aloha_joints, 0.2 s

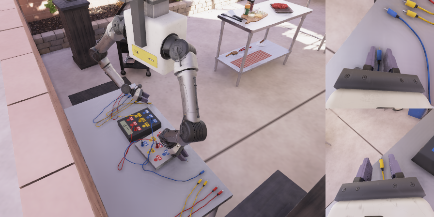R joints 17 50 -111 98 121 -27 44, -42 -175 55, -56 69 -46, 78 63 0, 44. L joints 39 42 -125 98 37 -90 19, 147 374 30, -16 71 -69, 97 23 0, 24. Torso joints 630. Base. Camera 768 846 1163, -50 -53 -68, -71 70 -2
[0.682, 0.726, -2.173, 1.714, 0.644, -1.566, 0.325, 0.25, 0.289, 0.872, -1.940, 1.709, 2.115, -0.463, 0.762, 0.47, 0.630, 0.000, 0.000, 0.000]

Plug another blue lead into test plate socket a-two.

[0.680, 0.723, -2.172, 1.710, 0.645, -1.564, 0.324, 0.00, 0.289, 0.872, -1.940, 1.709, 2.115, -0.463, 0.761, 0.47, 0.630, 0.000, 0.000, 0.000]
